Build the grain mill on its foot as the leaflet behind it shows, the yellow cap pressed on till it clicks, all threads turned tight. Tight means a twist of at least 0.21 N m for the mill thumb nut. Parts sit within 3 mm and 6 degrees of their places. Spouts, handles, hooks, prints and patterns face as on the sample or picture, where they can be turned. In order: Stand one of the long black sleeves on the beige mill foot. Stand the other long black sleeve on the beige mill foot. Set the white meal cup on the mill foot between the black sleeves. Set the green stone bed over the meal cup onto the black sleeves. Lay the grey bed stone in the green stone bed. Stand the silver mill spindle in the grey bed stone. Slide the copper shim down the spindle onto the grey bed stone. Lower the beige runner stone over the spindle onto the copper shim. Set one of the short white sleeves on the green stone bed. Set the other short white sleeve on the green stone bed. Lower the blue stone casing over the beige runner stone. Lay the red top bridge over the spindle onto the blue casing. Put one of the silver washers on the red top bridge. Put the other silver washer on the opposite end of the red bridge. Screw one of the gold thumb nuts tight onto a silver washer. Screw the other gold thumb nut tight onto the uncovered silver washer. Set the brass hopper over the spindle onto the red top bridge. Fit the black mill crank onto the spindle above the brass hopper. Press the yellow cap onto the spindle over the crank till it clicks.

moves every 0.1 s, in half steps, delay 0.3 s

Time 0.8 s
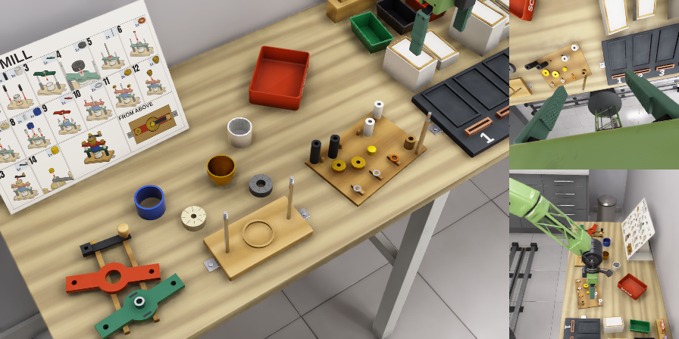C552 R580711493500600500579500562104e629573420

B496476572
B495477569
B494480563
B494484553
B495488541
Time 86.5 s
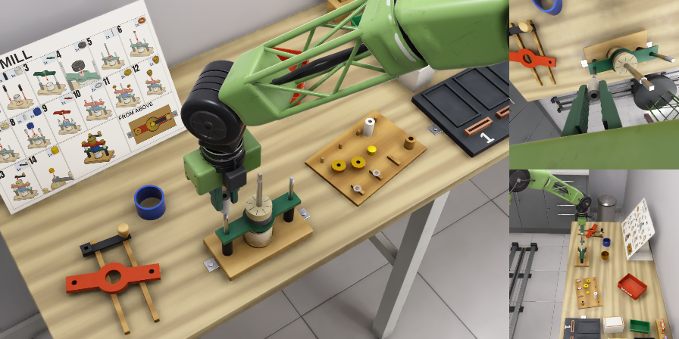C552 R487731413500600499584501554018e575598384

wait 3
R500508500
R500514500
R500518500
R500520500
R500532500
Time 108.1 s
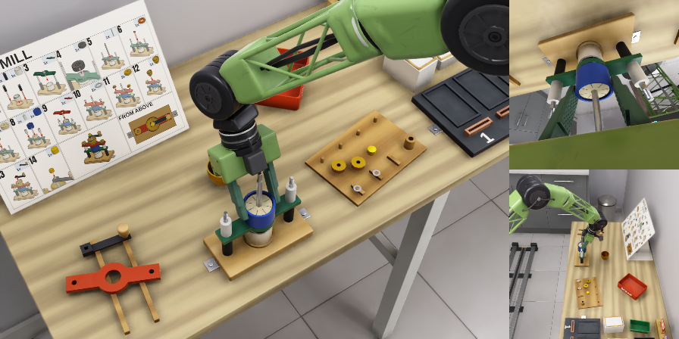C552 R502746421523591465583500555056e569616405

hold
hold
hold
hold
hold
R500482500
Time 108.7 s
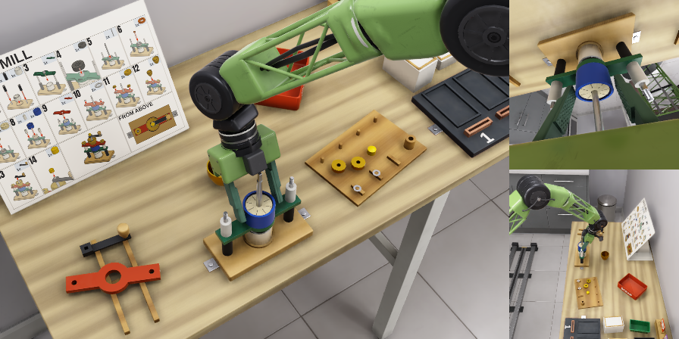C552 R502746421523591465583500555066e569616405

R500462500
R502440500
R500430500
R500422500
R500422500
R498422500502494500500
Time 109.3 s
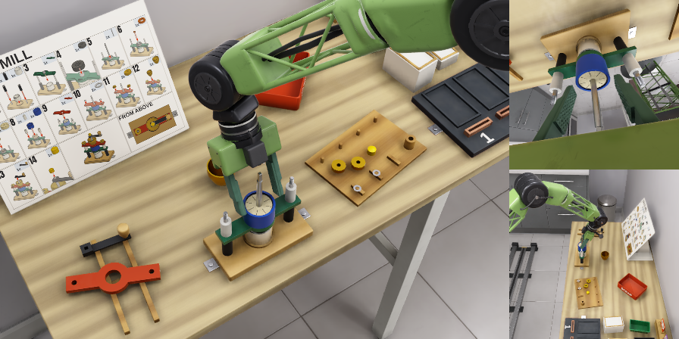C552 R502737421523591465583500555066e573610403

R490428497504484504500
R459460487509470507500
R430500477511458509500
R408534468511454511500
R405544466511458513503
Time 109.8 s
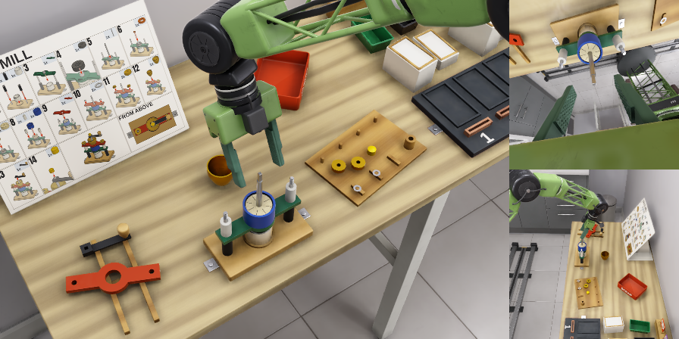C552 R500716421524592469579501562066e576603397

R405546466509460513500
R401550465509460513500
R401550465507458516500
R401548463505458516500
R401550463505460516500
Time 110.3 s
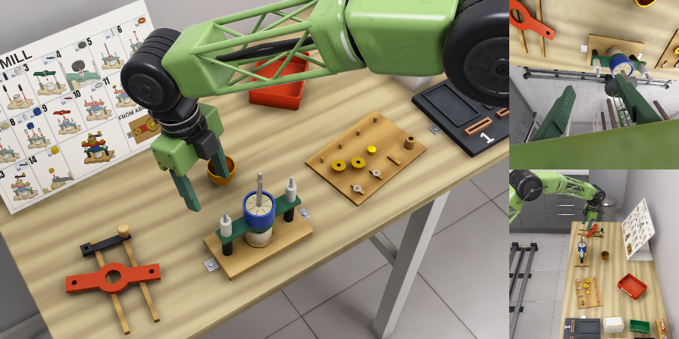C552 R476725413523597487548500588069e560618387

R401554465503460518500
R407560466501456518500
R418574470501454518500
R438588476499460518500
R459588485499468514500
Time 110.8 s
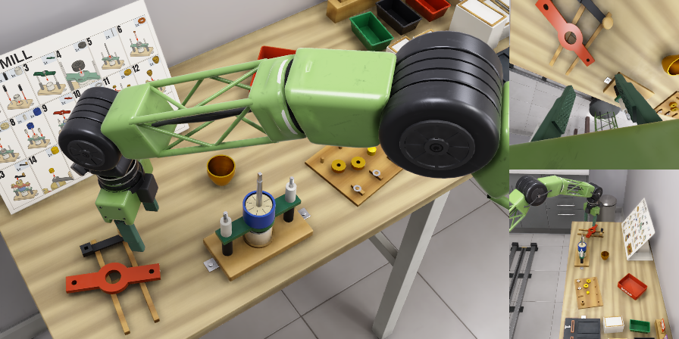C552 R449738403511599498511500599069e546638379

R478574494499482508500
R490554497500494504500
R500524500
R500506500
hold
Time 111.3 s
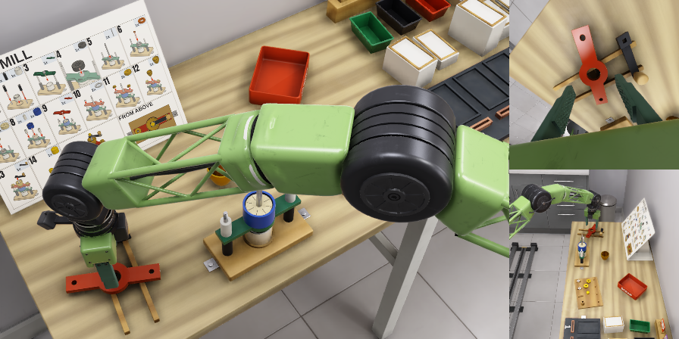C552 R437760398501600500483500598069e540651377

hold
R500500500
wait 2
R500514500
R500528500
R498534500
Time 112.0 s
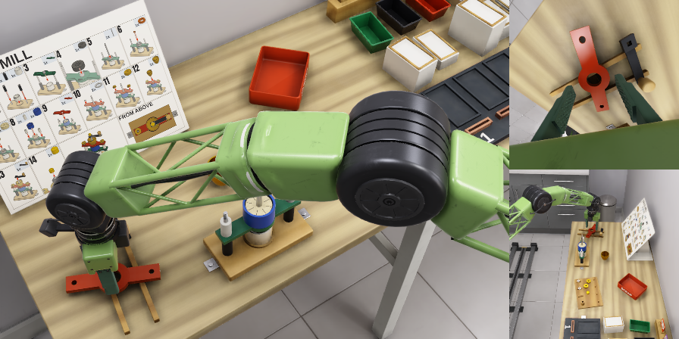C552 R437761398500600500483500598069e540651377

R500530500500500500492
R500520500
R500510500
hold
R500500500500500500497
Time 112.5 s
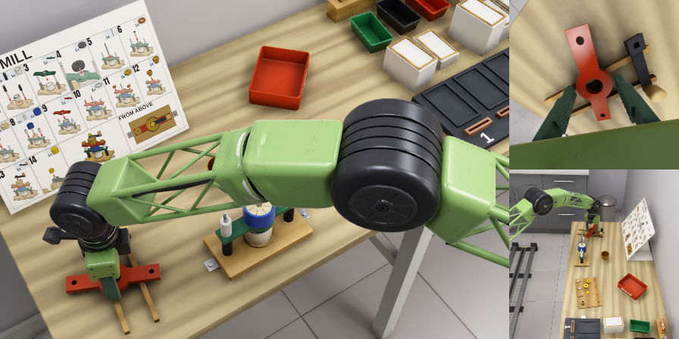C552 R437769398500600500483500598061e538655377

hold
R500502500500500500490
R500502500500500500490
hold
hold
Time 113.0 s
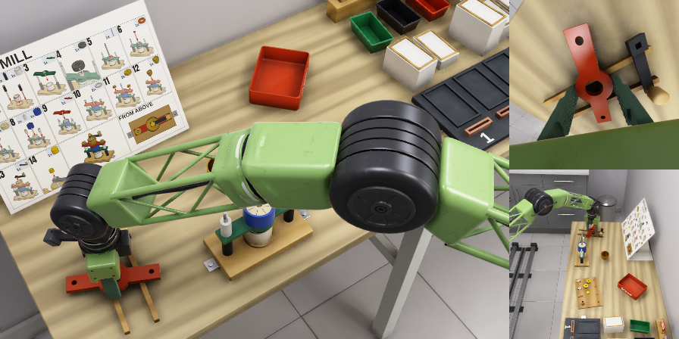C552 R437769398500600500483500598058e538655377

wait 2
R500484500
R500464500500498500500
R504434502500494502500
R510414503500490500500
R519400507500488500500
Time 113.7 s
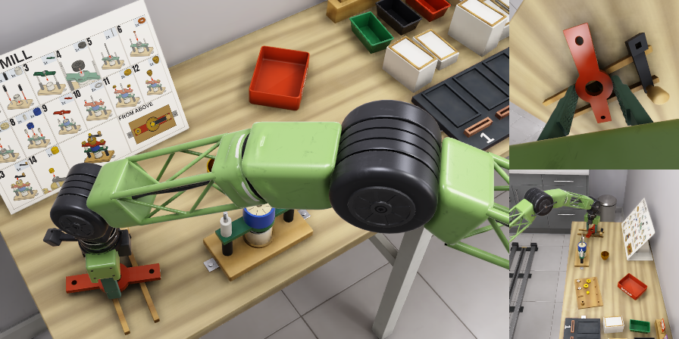C552 R437767399500600500483500598058e539653377

R527400510500488500500
R539404515500486500500
R552408521500486498500
R564418524500486498500
R572426527500486500500
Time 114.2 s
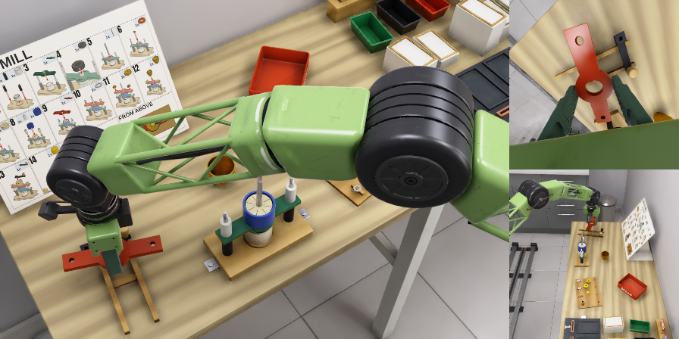C552 R441743400499600500473499596058e548634377

R580438531500486500500
R586448532500488498500
R591458536500488498500
R595464536500488498500
R595468536500488500500
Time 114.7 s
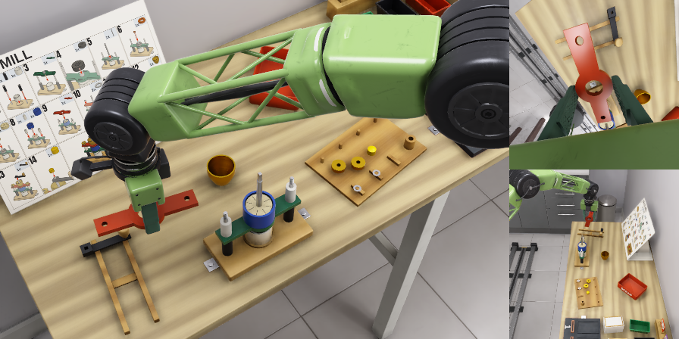C552 R461723407500600500460499592058e564610380

R595470536500488500500
R597470535500488498500
R593478536500490498500
R576514529500492498500
R554550520
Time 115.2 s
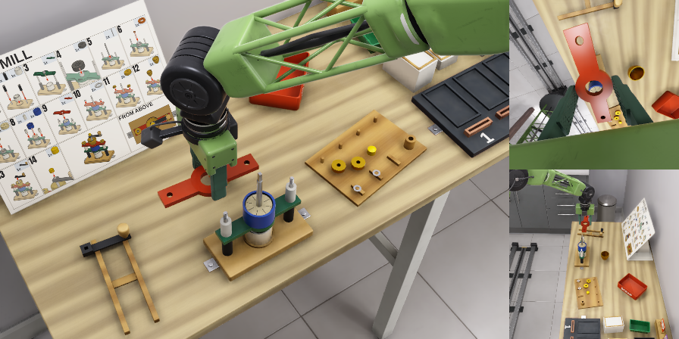C552 R486714416499600500450499587058e583591384

R525578510500498498500
R508582503
R500568502
R500546500
R500520500
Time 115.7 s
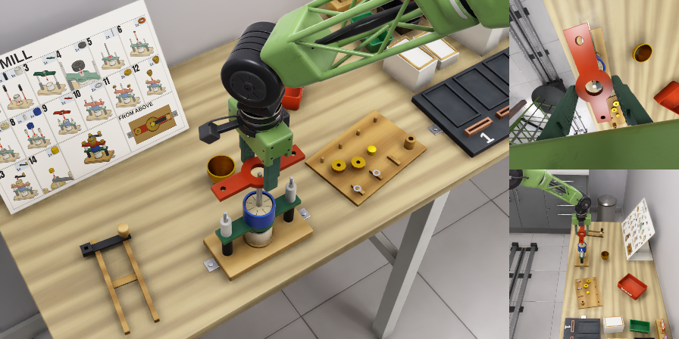C552 R501725422500600500445500584058e585591388

R500506500
hold
hold
hold
hold
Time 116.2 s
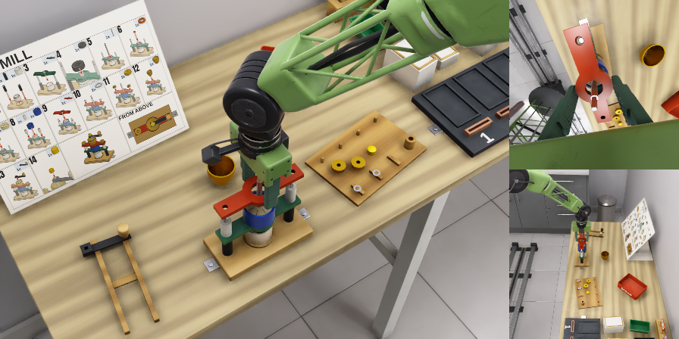C552 R502733422501600500445500584058e582594390

hold
R500506500
R500512500
R500514500
R500514500
R500520500
R500528500
R500524500
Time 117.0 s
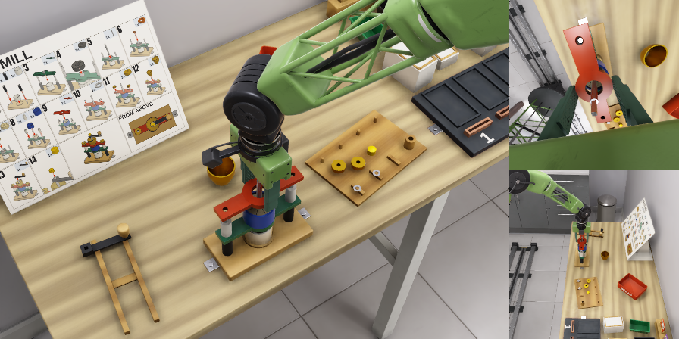C552 R501736422501600500445500584058e581595390

R500516500
R500508500
hold
hold
hold
